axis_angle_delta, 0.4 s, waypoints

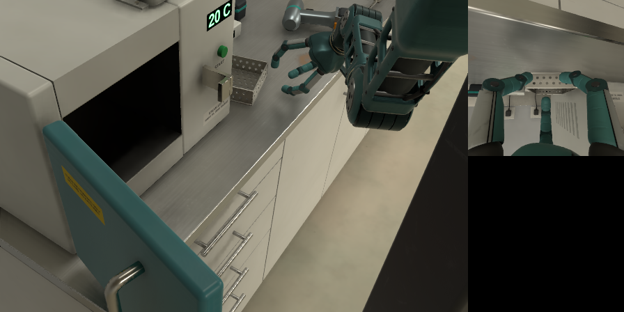R 606 -41 960, 36 61 -70, -57 74 36, 52, tips 0 -34 153, 30 17 152, -30 17 152. Camera -298 310 1592, 71 -19 -68, -21 -98 5

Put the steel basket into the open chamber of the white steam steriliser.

position: 0.7 3.7 -0.3; rotation: -0.95 0.32 0.05 0.5; gripper: 5.2; thumb: 0.0 0.0 0.0; index: -0.1 0.0 0.0; middle: 0.1 0.0 0.0
